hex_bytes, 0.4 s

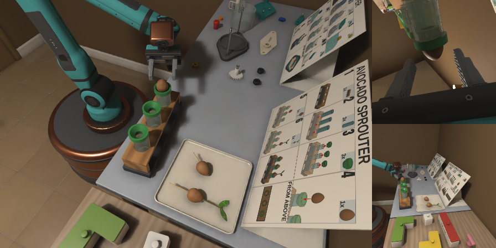R -67 462 524, 1 2 -100, 100 0 1, 58. Camera 1474, 1 80 60, 100 -1 0

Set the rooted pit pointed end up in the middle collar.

7B481481A80081C7FB792
